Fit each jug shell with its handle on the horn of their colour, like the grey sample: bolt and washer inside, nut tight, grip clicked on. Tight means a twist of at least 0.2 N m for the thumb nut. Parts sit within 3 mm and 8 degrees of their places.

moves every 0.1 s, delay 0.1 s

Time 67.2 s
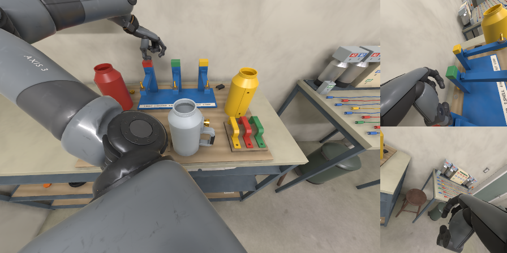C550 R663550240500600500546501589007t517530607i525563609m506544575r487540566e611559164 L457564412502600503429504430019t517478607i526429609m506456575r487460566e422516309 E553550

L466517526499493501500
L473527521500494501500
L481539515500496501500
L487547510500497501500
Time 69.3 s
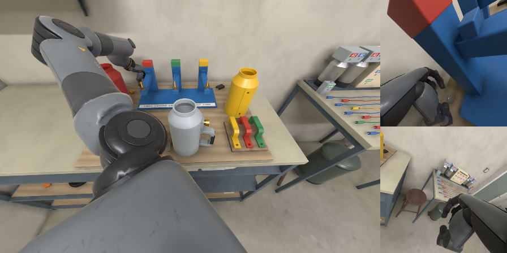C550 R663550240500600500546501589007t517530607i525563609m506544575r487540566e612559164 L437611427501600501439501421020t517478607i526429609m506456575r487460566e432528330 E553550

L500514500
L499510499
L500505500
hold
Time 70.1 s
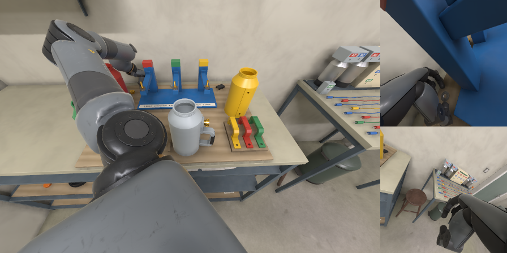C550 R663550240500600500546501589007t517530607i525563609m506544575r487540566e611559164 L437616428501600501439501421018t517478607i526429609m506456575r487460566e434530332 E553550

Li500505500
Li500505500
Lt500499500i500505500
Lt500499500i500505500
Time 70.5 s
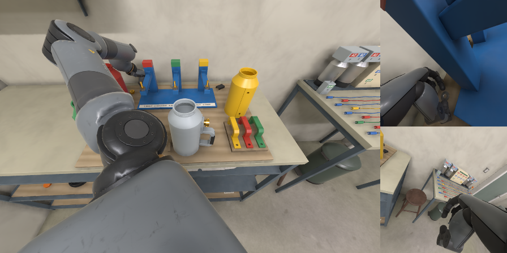C550 R663550240500600500546501589007t517530607i525563609m506544575r487540566e612559164 L437616428501600501439501421011t518473608i525436609m506456575r487460566e434530332 E553550

Lt500497500i500505500
Lt500497500i500505500
Lt499500500i500501500
Lt500499499i500502498m500500499
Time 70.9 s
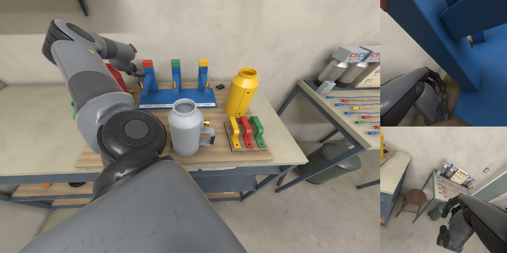C550 R663550240500600500546501589007t517530607i525563609m506544575r487540566e611559164 L437616428501600501439501421008t517472608i525439610m506456575r487460566e434530332 E553550

Lt501497498i500504497m500500497r500500497
L500500500
Lt500496499m500500497r500500497
Lm500500497r500500497
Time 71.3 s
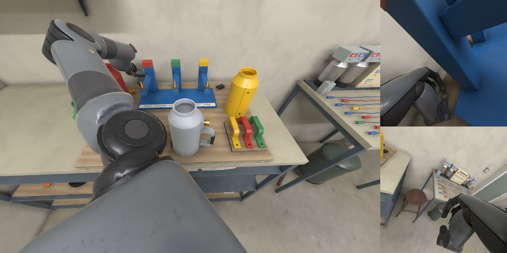C550 R663550240500600500546501589007t517530607i525563609m506544575r487540566e612559164 L437616428501600501439501421008t518472608i525439609m506456572r487460563e434530332 E553550

Lm500500497r500500497
Lm500500497r500500497
hold
L500498500m500500497r500499498
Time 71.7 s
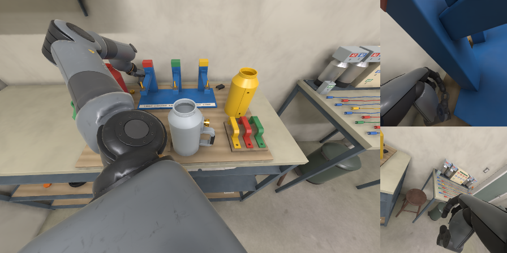C550 R663550240500600500546501589007t517530607i525563609m506544575r487540566e612559164 L438616428501600501439501421008t517472608i525439609m506456568r487460560e434530332 E553550

L500494500
L500486499
L501475498t501496498m500500499r500499499
L504463497
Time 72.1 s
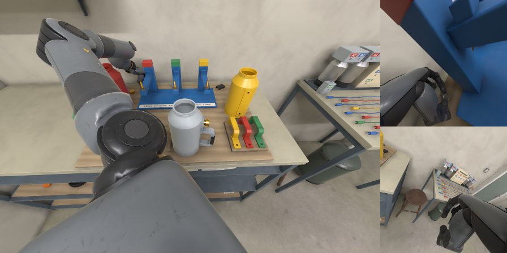C550 R663550240500600499546501589007t517530607i525563609m506544575r487540566e612559164 L438610427501600501439501421008t517472608i525439609m506456566r487459559e431528329 E553550

L507454496
L508448495
L509445495
L510446494
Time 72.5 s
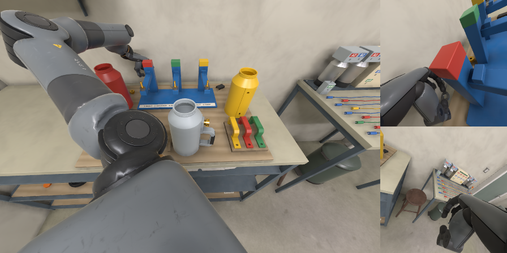C550 R663550240500600499546501589007t517530607i525563609m506544575r487540566e612559164 L441588425501600501439501420008t517472608i525439609m506456565r487458558e426523320 E553550

L511447494
L516452491
L523461487
L532473482
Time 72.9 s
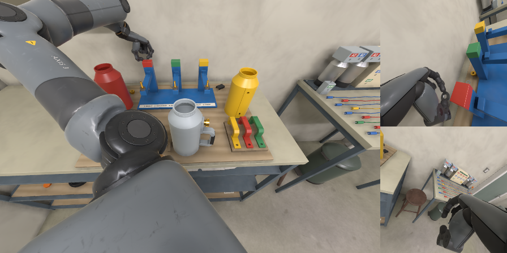C550 R663550240500600499546501589007t517530607i525563609m506544575r487540566e612559164 L448568421501600501439501420008t517472608i525439609m506456565r487458558e423519314 E553550

L540484477499501499500e493495484
L546493474
L548498473500501500500
L548501472500501500500
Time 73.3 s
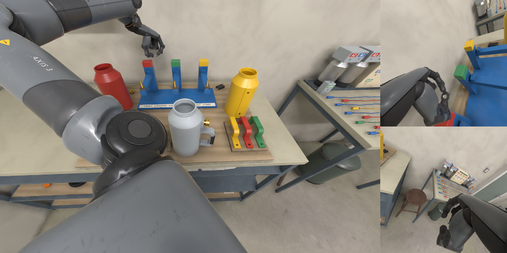C550 R663550240500600499546501589007t517530607i525563609m506544575r487540566e612559164 L467563411501600501439501421008t517472608i525439609m506456565r487458558e421516308 E553550

L548501471
L548501471500502499500
L548501472
L548501472499501500500
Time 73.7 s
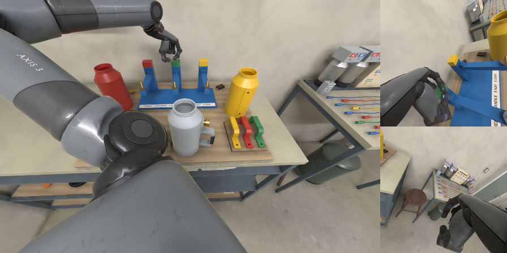C550 R663550240500600499546501589007t517530607i525563609m506544575r487540566e612559164 L487563398502600501437502422008t517472608i525439609m506456565r487458558e422512304 E553550

L548501472499501500500
L548501471
L548501471500502499500
L545502471500503500500
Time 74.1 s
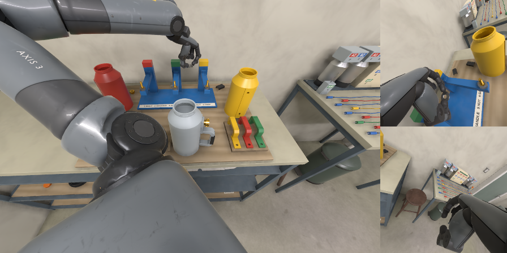C550 R663550240500600499546501589007t517530607i525563609m506544575r487540566e611559164 L508564386501600500436501423008t517472608i525439609m506456565r487458558e424510307 E553550

L539504471500503500500
L530507475500503499500
L518510482500503499500
L508511489
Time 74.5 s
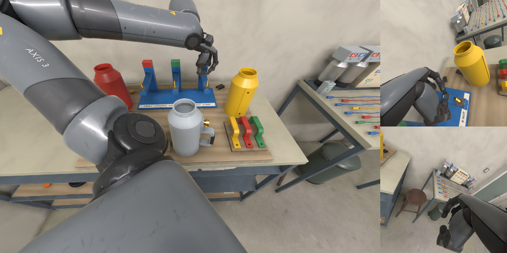C550 R663550240500600500546501589007t517530607i525563609m506544575r487540566e611559164 L522566375502600501432502426008t517472608i525439609m506456565r487458558e426510311 E553550

L502510495499501500500
L500507499
hold
hold
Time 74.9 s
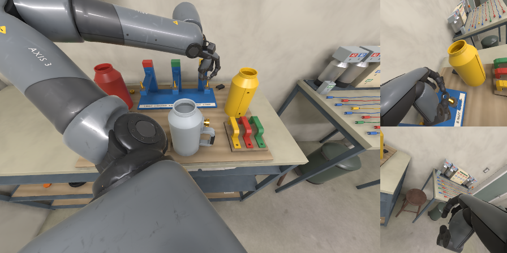C550 R663550240500600500546501589007t517530607i525563609m506544575r487540566e612559164 L522570374501600500432501427008t517472608i525439609m506456565r487458558e427510311 E553550

hold
L500500500
L499502500501500500500
L499505500
L499507500
